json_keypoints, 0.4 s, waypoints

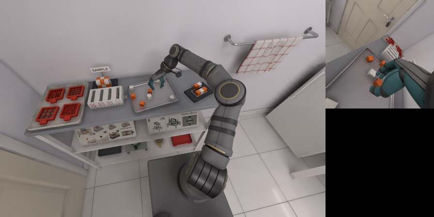R 535 81 81, 0 0 -100, -2 100 0, 30, tips 12 18 104, 18 61 105, 3 61 105. Base. Camera 12 145 595, 58 -11 -81, -18 -98 0
{"arm": {"points": [534.6, 81.5, 200.5, 535.0, 56.0, 80.6, 534.2, 106.2, 80.5], "thumb": [12.2, 17.9, 104.2], "index": [18.1, 60.6, 105.3], "middle": [3.4, 60.8, 105.2]}, "base": [0.0, 0.0, 0.000]}

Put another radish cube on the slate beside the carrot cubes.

{"arm": {"points": [529.8, 134.1, 187.8, 534.2, 108.8, 67.9, 525.5, 158.3, 67.7], "thumb": [12.2, 18.0, 104.2], "index": [18.1, 59.9, 105.4], "middle": [3.5, 60.0, 105.2]}, "base": [0.2, 0.1, 0.000]}
